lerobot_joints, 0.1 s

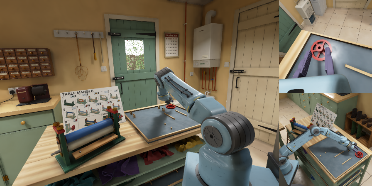R joints 43 65 -29 70 -71 26 -75, 365 -706 945, -20 -84 -51, -97 24 0, 37. Torso joints 552. Base. Camera 144 460 1291, 41 -89 -21, -91 -41 -6
{"j1.pos": 43.4, "j2.pos": 64.5, "j3.pos": -29.0, "j4.pos": 69.6, "j5.pos": -70.8, "j6.pos": 26.0, "j7.pos": -75.1, "grip.pos": 52, "t1.pos": 551.8, "forward.pos": 0.0, "left.pos": 0.0, "turn_left.pos": 0.0}

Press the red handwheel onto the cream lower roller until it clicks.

{"j1.pos": 43.9, "j2.pos": 65.7, "j3.pos": -29.1, "j4.pos": 68.5, "j5.pos": -71.0, "j6.pos": 25.2, "j7.pos": -74.6, "grip.pos": 52, "t1.pos": 551.8, "forward.pos": -0.1, "left.pos": 0.0, "turn_left.pos": 0.0}
